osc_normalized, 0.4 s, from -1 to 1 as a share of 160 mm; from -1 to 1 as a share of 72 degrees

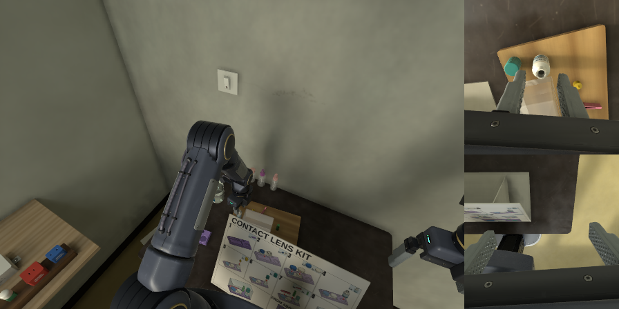R 337 -277 1120, 0 0 -100, 0 -100 0, 110. L 516 203 790, 0 0 -100, 96 -28 0, 37. Base. Camera 48 33 1590, 66 29 -69, 40 -91 0

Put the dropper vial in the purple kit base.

[0.000, 0.000, 0.000, 0.000, 0.000, 0.000, -1.00, 0.005, -0.002, -0.017, 0.002, 0.000, 0.009, 0.33, 0.000, 0.000, 0.000]
